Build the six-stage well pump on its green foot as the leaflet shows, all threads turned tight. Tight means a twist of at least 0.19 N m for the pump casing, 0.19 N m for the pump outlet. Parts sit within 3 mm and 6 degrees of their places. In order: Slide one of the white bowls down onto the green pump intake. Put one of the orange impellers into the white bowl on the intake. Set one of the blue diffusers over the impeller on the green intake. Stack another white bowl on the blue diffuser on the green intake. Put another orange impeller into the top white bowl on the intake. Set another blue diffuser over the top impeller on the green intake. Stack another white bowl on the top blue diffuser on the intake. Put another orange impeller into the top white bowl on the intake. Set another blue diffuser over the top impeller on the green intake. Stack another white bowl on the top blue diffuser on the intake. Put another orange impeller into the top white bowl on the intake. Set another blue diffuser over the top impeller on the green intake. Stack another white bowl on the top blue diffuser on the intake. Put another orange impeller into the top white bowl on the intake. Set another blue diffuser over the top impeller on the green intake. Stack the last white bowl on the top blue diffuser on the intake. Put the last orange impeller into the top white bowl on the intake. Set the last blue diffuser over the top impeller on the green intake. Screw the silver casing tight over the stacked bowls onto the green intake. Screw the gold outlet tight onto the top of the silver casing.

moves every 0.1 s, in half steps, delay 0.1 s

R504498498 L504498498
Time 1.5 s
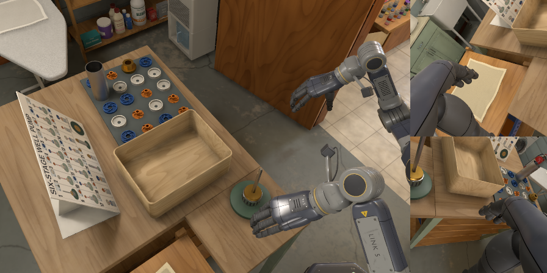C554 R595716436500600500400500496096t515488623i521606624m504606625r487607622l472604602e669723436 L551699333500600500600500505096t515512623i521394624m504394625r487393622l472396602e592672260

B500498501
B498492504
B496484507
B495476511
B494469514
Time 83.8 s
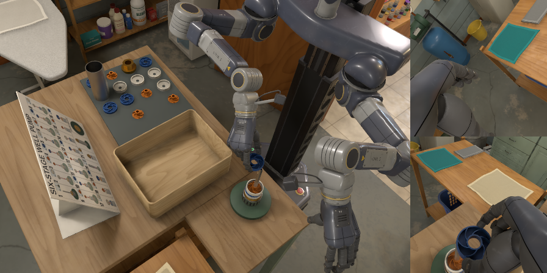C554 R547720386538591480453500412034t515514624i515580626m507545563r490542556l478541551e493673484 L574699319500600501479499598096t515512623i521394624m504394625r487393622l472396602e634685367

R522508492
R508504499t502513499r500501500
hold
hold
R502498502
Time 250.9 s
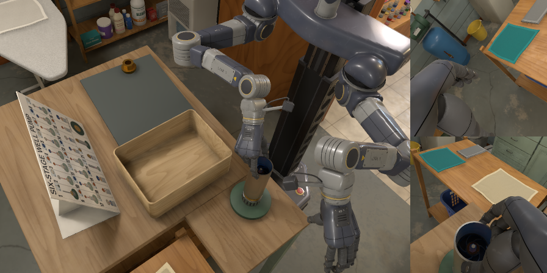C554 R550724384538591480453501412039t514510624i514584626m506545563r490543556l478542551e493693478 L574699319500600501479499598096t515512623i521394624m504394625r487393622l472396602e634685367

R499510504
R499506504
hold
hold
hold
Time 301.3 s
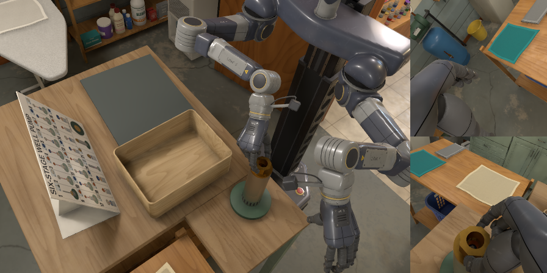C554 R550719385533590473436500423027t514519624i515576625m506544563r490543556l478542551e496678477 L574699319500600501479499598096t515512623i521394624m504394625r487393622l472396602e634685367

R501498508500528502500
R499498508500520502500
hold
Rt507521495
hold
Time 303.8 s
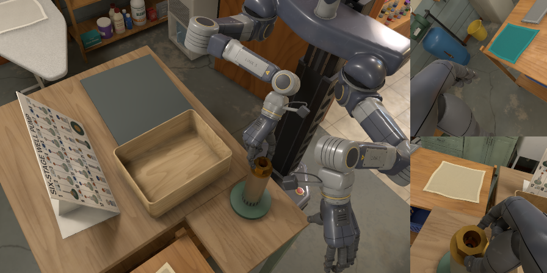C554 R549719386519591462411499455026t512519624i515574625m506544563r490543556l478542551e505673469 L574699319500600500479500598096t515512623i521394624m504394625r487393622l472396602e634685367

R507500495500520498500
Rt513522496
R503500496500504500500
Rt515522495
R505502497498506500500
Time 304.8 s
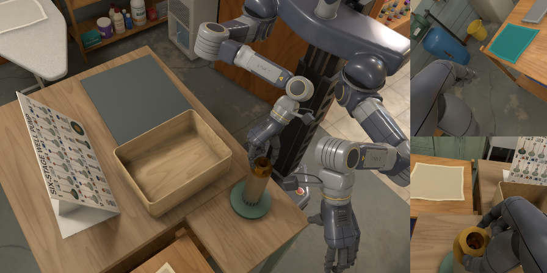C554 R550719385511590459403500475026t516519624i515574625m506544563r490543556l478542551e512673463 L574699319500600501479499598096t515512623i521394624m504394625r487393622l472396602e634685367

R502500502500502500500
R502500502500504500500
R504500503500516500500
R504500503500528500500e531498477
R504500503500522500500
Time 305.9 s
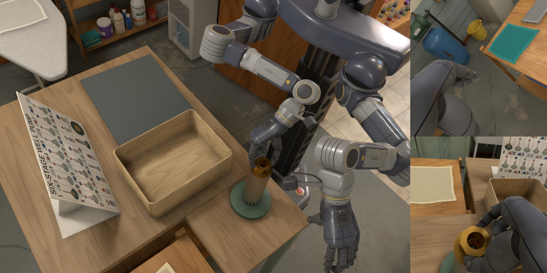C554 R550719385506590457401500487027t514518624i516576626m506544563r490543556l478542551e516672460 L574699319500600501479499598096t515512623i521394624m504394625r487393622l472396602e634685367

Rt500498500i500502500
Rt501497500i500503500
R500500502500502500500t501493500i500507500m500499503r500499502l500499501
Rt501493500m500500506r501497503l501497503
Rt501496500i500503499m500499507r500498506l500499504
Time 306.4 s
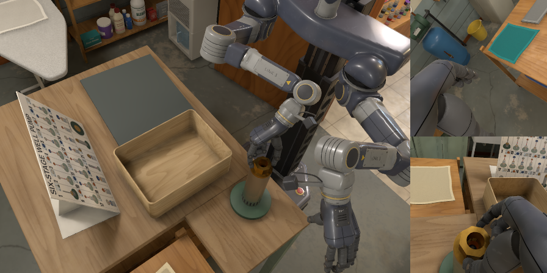C554 R550719385505590458401500488037t514512624i516583626m506544566r490541558l478541552e516672460 L574699319500600501479499598096t515512623i521394624m504394625r487393622l472396602e634685367

Rm500500506r500499504l500500505
Ri499500500m500500505r500500503l501499504
R499498504500486500500r500500502l501499504
R497498504500460500500m500500502r500500502l501499503
R493500503500442500500r500500502e438504548
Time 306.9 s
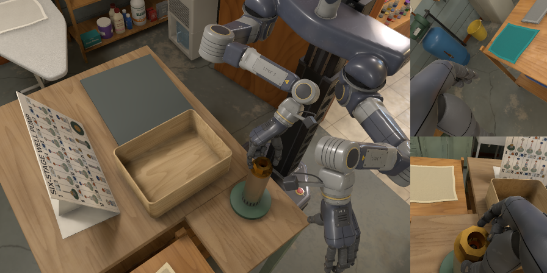C554 R550719385510591459403500475038t515510624i515584626m506544574r490540563l479539559e512673463 L574699319500600501479499598096t515512623i521394624m504394625r487393622l472396602e634685367

R493500503500436500500r500500502
R496498501498434498500r500500502
R498498500498434498500e446526551
R498498498500436500500
R498498500500436500500
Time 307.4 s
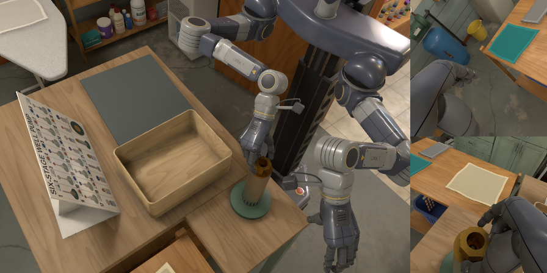C554 R550719384533591473436500423038t515510624i515583626m506543574r490540566l479539560e497678476 L574699319500600501479499598096t515512623i521394624m504394625r487393622l472396602e634685367

R498498500498436500500
R496498499498436500500e478546518
R496500497500436500500
R498498498500436502500
R502500498498434502500
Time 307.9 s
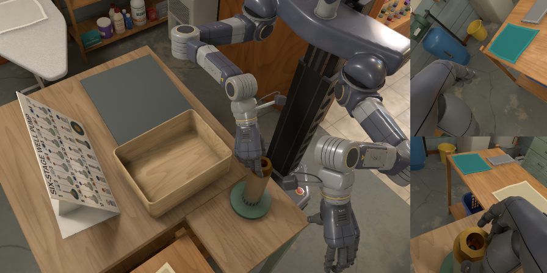C554 R550719384543590496491501400038t515510624i515583626m506543574r490540566l479539560e492691479 L574699319500600501479500598096t515512623i521394624m504394625r487393622l472396602e634685367

R502500498498434500500
R500500500500436500500
R500500500500436502500e540506448
R502498500498448502500
hold
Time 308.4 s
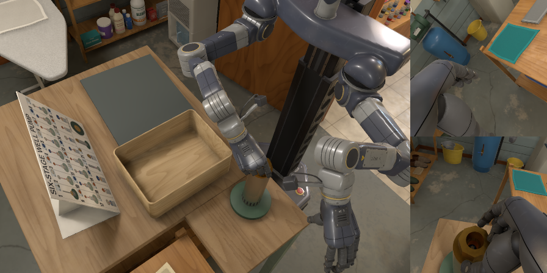C554 R550719384538590520547500412038t515510624i515583626m506543574r490540566l479539560e501697468 L574699319500600501479499598096t515512623i521394624m504394625r487393622l472396602e634685367

R501500504500494500500
R499500506
hold
hold
R497498504
R497498506
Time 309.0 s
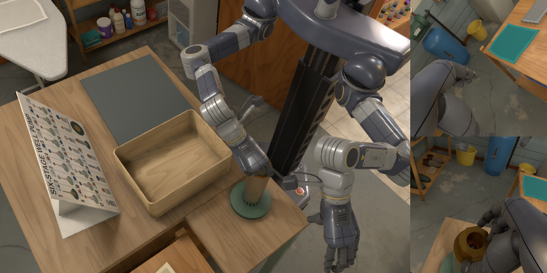C554 R550719384538590521549500413038t515510624i515583626m506543574r490540566l479539560e501697467 L574699319500600501479500598096t515512623i521394624m504394625r487393622l472396602e634685367

hold
hold
hold
hold
Rt500509501i500492500
Rt500512501i500488500
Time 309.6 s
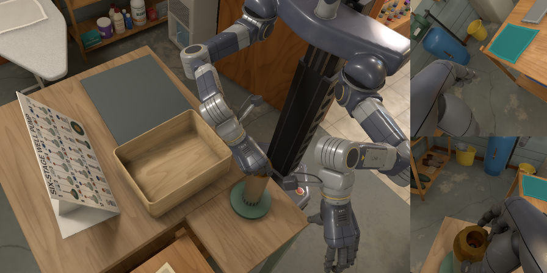C554 R549719384538590521549500413038t515511624i515583626m506543574r490540566l479539560e501697467 L574699319500600501479499598096t515512623i521394624m504394625r487393622l472396602e634685367

Rt500511500i500488500
Rt500500499i501498499
Rt501508498i502490498m500500498r500500498l500500498
Rt501517496i503481496m500500497r500500497
R499498506498510502500t501520496i502478496m500500497r500500497l501500497
R499498506498524502500t501522495i503476494m500500497r500500497
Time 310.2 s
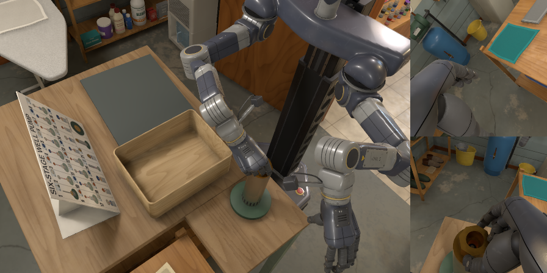C554 R549719384538590521548500412026t516519624i515576625m506544572r490540563l479539558e500697468 L574699319500600501479499598096t515512623i521394624m504394625r487393622l472396602e634685367

R499498508500534500500t501523495m500500497r500500497l501501497
R499498508500538500500t503522495m500500497r500500497
R499498506500538500500t506521495i501476494m500500497r500500497l500500498e478488529
R497498506500538500500t509521496m500500497r500501497l500500498
R497500506498532500500
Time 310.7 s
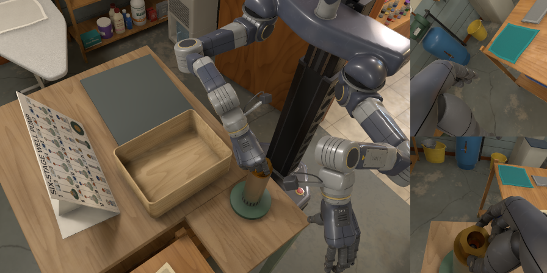C554 R550719384541591509522500402024t509521623i517575626m506544567r490540560l479540554e495696475 L574699319500600501479499598096t515512623i521394624m504394625r487393622l472396602e634685367

R499500506498524500500t512520496m500500497r500501498l500501498
R499498504500500500500
Rt514521496m500501498r499501499
hold
Rt514521495m500501499r500501499l500501499
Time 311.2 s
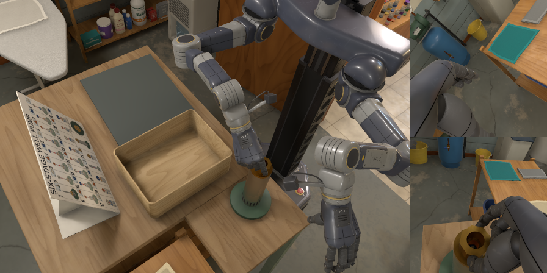C554 R550719384542591505511500401024t510521624i517575626m506544563r490541557l479541552e493695477 L574699319500600501479499598096t515512623i521394624m504394625r487393622l472396602e634685367

hold
Rt512519496i501479495
Rt506509499i499490498
R501496504500502500500t500499500i500501500r499500501l500499501
R501494504t500498500i500502500
R499490504t500497500i500502500
R499478504t500496500i500503500
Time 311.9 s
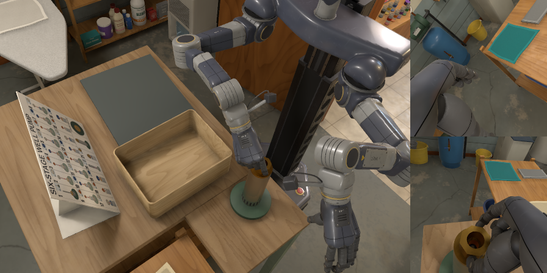C554 R550718385542591505511500401029t510518624i517579626m506545563r489542557l478541552e493694477 L574699319500600501479499598096t515512623i521394624m504394625r487393622l472396602e634685367

R501464506t502490500i500509500m500499504r500500502l501500502
R502450523t503482501i499517500m500499506r500500504
R503440541t504482501m500500506r500499503l501499505e490466521
R505442564i499508499m500500506r501497504l500499503e481468537
R505452582m500500505r501498504l500500503e474478550
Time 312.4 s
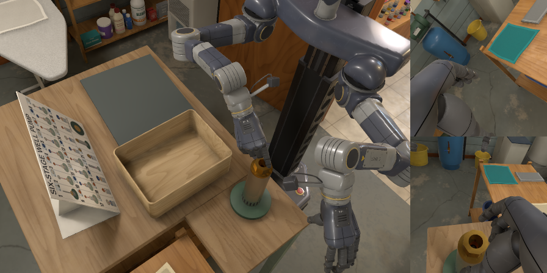C554 R550706390542591504510500401056t513499625i516595626m506544569r490541561l478540556e492689479 L574699319500600501479499598096t515512623i521394624m504394625r487393622l472396602e634685367

R503462592i499501500m500499504l500500502e473486556
R503466594t501500500r500500502e475488560
R504472588r499501502l501499502e480490555
R506478580m500500501
R505484564
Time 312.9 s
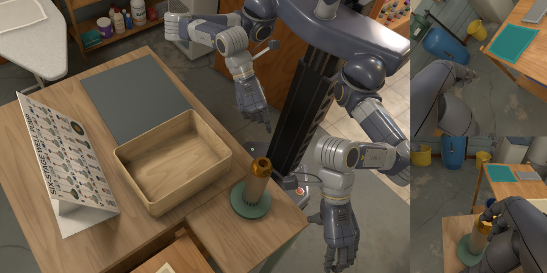C554 R551696416542591504510499401058t515497625i515597626m506543574r490540565l479539559e485684498 L574699319500600501479499598096t515512623i521394624m504394625r487393622l472396602e634685367

R502490545r500500501
R501494527
hold
hold
hold
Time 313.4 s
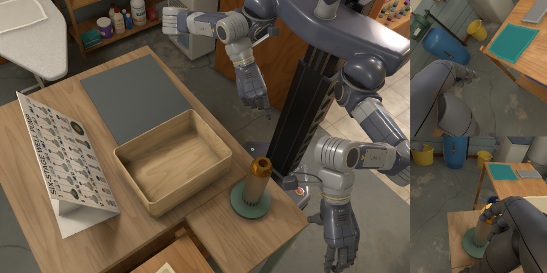C554 R551695422542591504510500401058t515497625i515597626m506543574r490540566l479539559e484684502 L574699319500600501479499598096t515512623i521394624m504394625r487393622l472396602e634685367

hold
hold
R502500502
hold
hold
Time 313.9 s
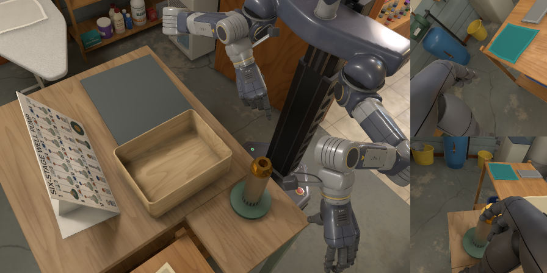C554 R551695422542591504510500401058t515497625i515597626m506543574r490540566l479539559e484684501 L574699319500600501479499598096t515512623i521394624m504394625r487393622l472396602e634685367

hold
hold
hold
hold
hold
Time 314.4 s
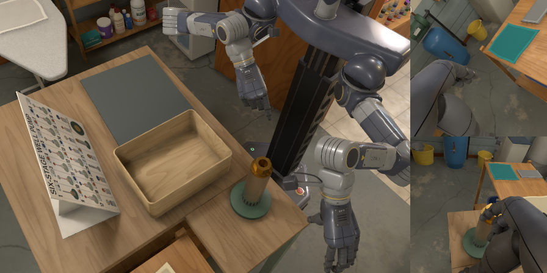C554 R551695422542591504510500401058t515497625i515597626m506543574r490540566l479539559e484684501 L574699319500600501479499598096t515512623i521394624m504394625r487393622l472396602e634685367

done
